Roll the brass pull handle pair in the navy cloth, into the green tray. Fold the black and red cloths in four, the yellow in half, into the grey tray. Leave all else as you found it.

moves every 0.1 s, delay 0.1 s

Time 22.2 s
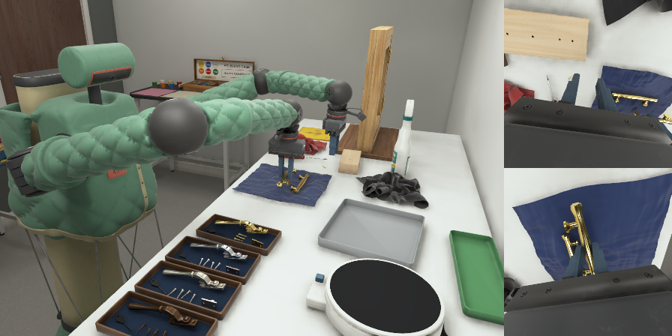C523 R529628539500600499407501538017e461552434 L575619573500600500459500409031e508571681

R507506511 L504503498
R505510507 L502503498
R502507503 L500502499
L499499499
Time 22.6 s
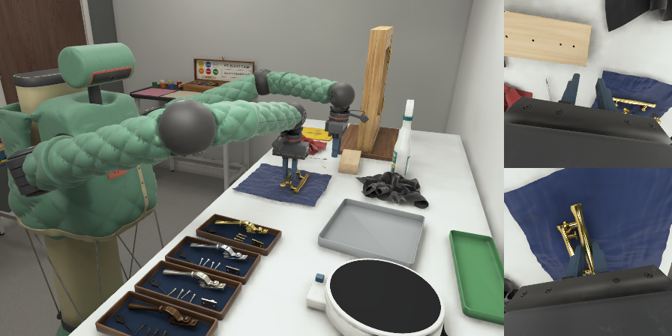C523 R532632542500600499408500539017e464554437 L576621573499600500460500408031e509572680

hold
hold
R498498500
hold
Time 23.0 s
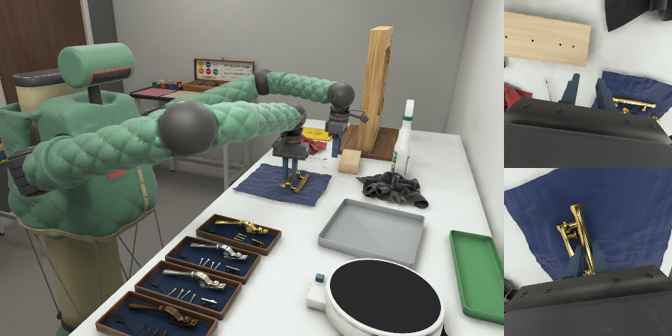C523 R531631542500600499408500539017e464554437 L576621573500600500460500408031e509572680

hold
hold
R498498499
hold
R499498500
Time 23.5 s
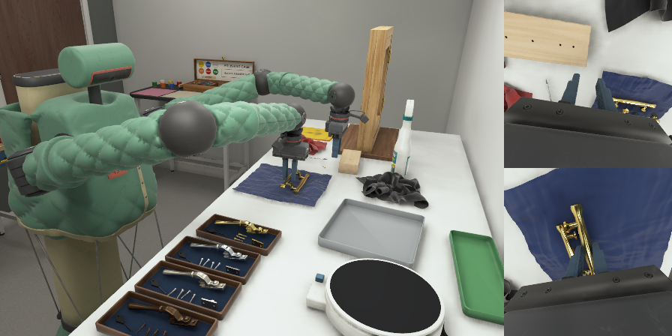C523 R531632542500600499408500539017e464554437 L576621573500600500460500408031e509572680

hold
R499499500
R499502500
R500504500501501499500
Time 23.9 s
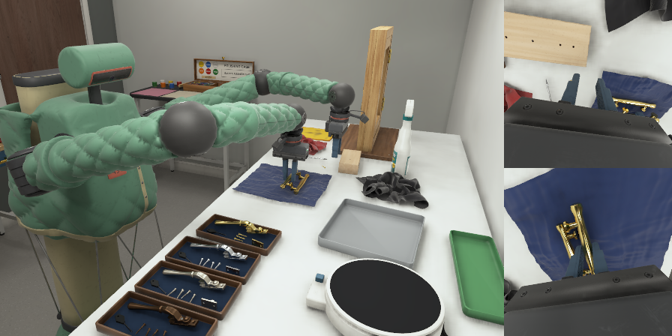C523 R532632542500600499408500539017e464555437 L576621573500600500460500408031e509572680

R500505500
R500504499
R500505500e505507505
R500503500e505506505
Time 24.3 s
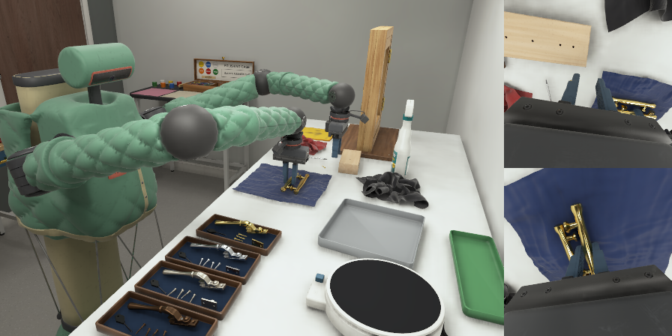C523 R532635542500600500408500540017e464556437 L576621573500600500460500408031e509572680

Re505506505
R498498500
R498498500
hold
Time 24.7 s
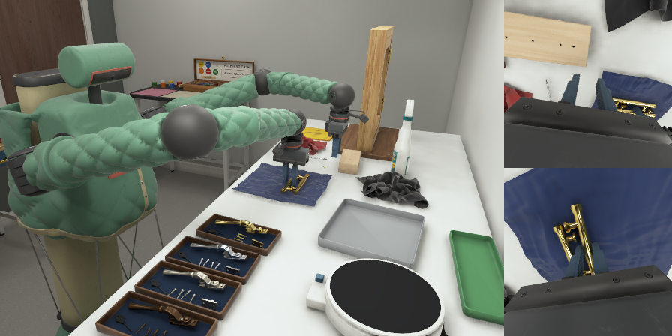C523 R532636542501600500408500540017e465556438 L576621573500600500460500408031e509571680

hold
hold
R499497499
hold
hold
R499497500
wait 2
R499499500
hold
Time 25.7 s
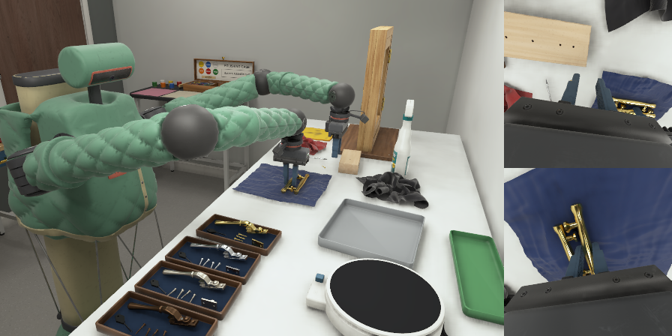C523 R532636542500600500408500540017e465556438 L576621573500600500460500408031e509571680

R498500499
hold
R498500500
R499499500
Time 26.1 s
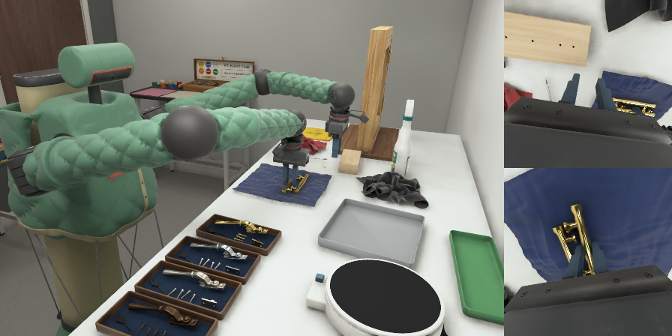C523 R532637542501600500408500540017e465556437 L576621573500600500460500408031e509571680

R499500500
hold
R498500500
hold
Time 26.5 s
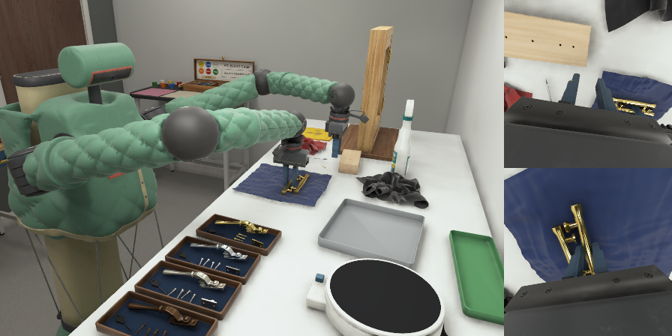C523 R532637542501600500408501540017e465557438 L576621573500600500460500408031e509571680

R499498500
R499498499
hold
hold
hold
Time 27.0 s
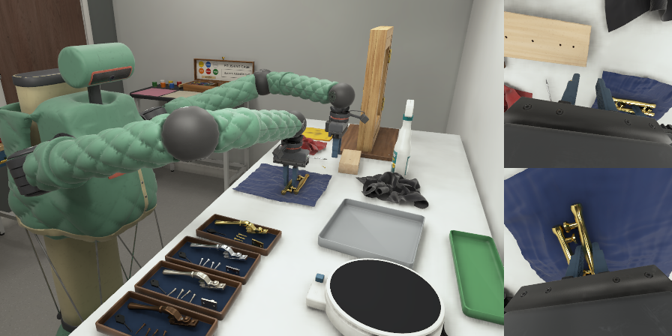C523 R532637542501600500408500540017e465557437 L576621573500600500460500408031e509571680

hold
R498498500500500500504
hold
R499498500500500500510
R499498499500500500509
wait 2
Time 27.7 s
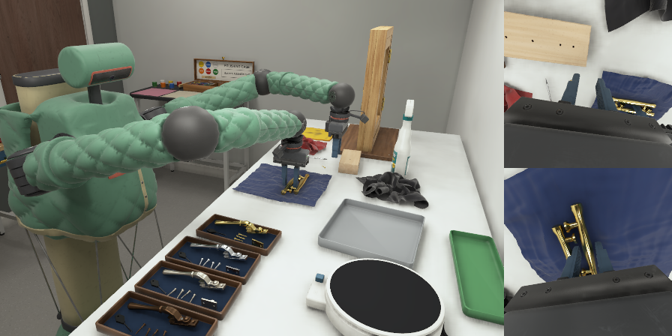C523 R532637542500600500408500540026e465557437 L576621573500600500460500409031e509571680

R499499500
hold
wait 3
R498489500 L498498499
R498480500501499500500 L498499498
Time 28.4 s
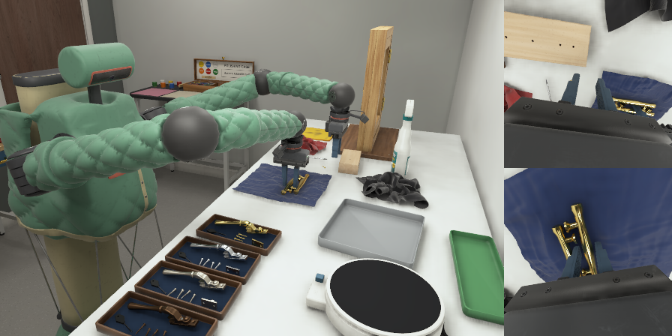C523 R532635542500600500408500540026e465556438 L576621573500600500460500408031e509571680

R499475499501498500500 L497499497
R499479498500497500500 L497499497
R499485497500495500500 L497500497
R500491495500493500500 L497500497
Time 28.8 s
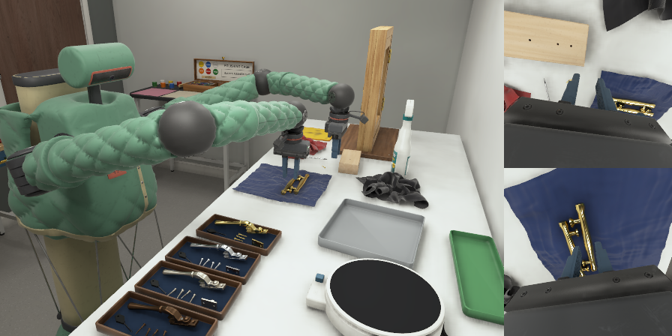C523 R532628542500600501407500536026e463554437 L576621572500600500460500408031e509571679

R501495492500491500500 L497500496
R502495490500489500500 L497500496
R502495488500487500500 L496500497
R502496486500485500500 L496499497
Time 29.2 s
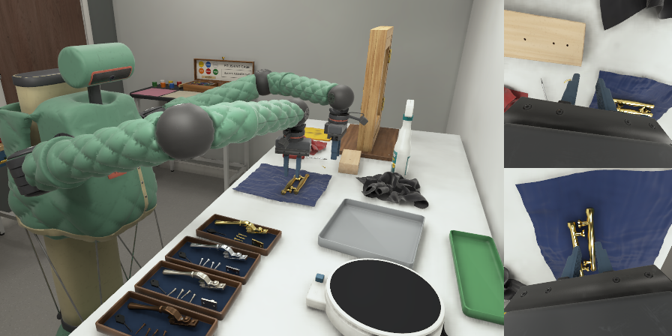C523 R533627538500600501402500521026e462555434 L575622571500600500460500409031e509571679

R503497485500484500500 L497499497
R504497484500483500503 L497500496
R504497483500482500500 L497501496
R503497483500481500500e500509494 L497500496
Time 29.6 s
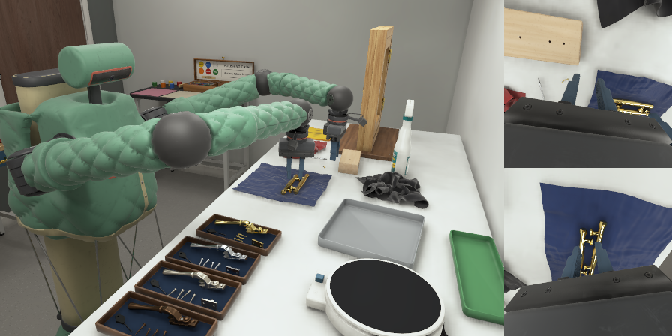C523 R536626531499600501400500493026e461558429 L574623569500600500460500409031e510572678

R504498483500481500500 L496500496
R504498484500481500500 L496500496
R504498485500482500500 L496500496
R505498485500482499500 L496500496
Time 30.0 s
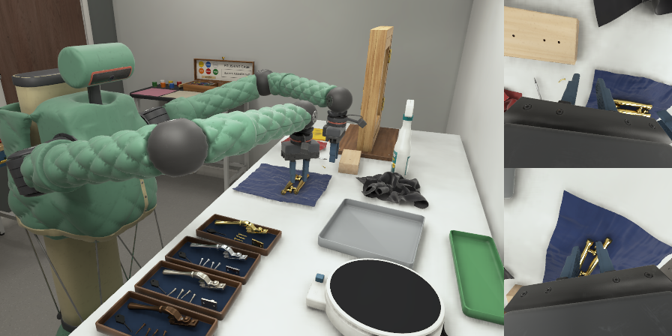C523 R538626524499600501406499467029e460561425 L573624568500600500460500408031e510572677

R505498487500483499500 L496500496
R505498489500483500500 L496501495
R505498491500484500500 L496501495
R505499491500483500503 L495501494
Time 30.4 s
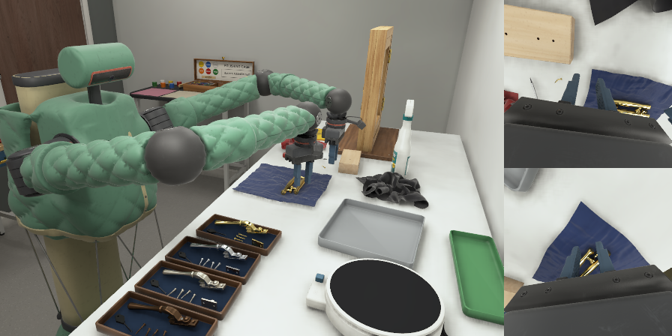C523 R541626520500600501416500445029e459564423 L572625566500600500460500408031e511572677

R505500490500481500500 L494500493
R506501490500480500500 L494500492500500500503
R506501490500481499500 L494501492
R506501491500481499500e504508503 L494502492e506497491
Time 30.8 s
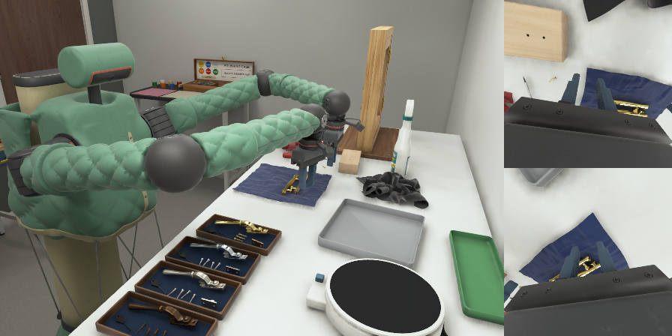C523 R543626517500600501432500426032e459567421 L570626563499600500460500409034e512572675

R506502492500482500500 L494502492
R506502492500483500500 L494502493
R504504493500485500500 L495504494
R504504494500488500500 L496505494
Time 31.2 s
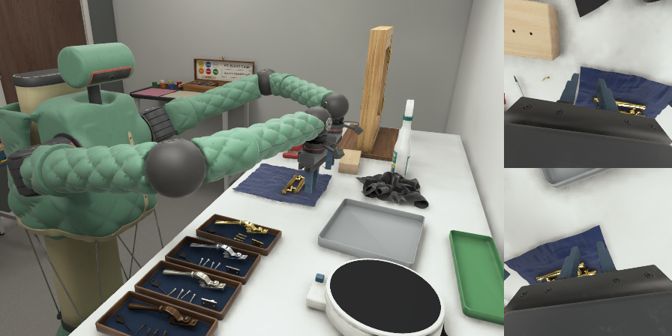C523 R546629513499600500455500411032e460570420 L568628560499600500460500408034e513571674

R504505495500492500500 L496506496
R503507497499495499500 L497508497
R501512498 L498512499
R499515499500499500500 L498515499
